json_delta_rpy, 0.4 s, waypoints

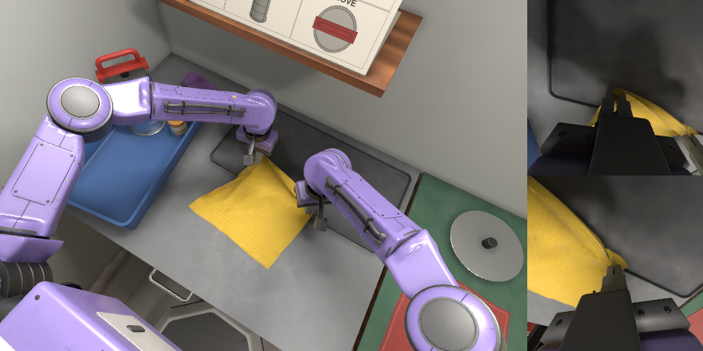R 542 -47 48, 1 0 -100, 65 -76 0, 2. L 590 151 46, 0 0 -100, 17 -99 0, 10. Base. Camera 219 -79 798, 40 22 -89, 55 -84 4

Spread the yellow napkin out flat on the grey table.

{"right": {"position": {"x": 0.2, "y": 0.1, "z": -1.2}, "rotation": {"roll": -0.1, "pitch": 0.4, "yaw": -0.5}, "grip": 0.00}, "left": {"position": {"x": 1.1, "y": 3.2, "z": -0.4}, "rotation": {"roll": 0.2, "pitch": -0.3, "yaw": 11.1}, "grip": 0.07}, "base": {"forward": 0.2, "left": 0.0, "turn_left": 0.0}}
